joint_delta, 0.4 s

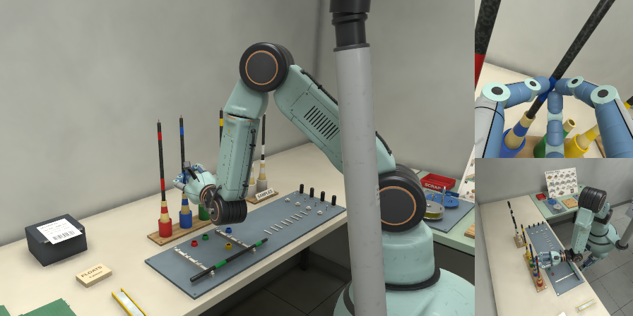R joints -26 33 130 -139 87 -99, 528 99 168, 97 -26 -1, -26 -97 0, 6, tips 0 -14 145, 8 5 145, -7 6 144. Torso joints 161. Base. Camera -342 762 603, 67 -67 -33, -71 -71 1

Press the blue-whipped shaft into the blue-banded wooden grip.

R498499503501501500524t500487502i515508502m484508503 B500500500
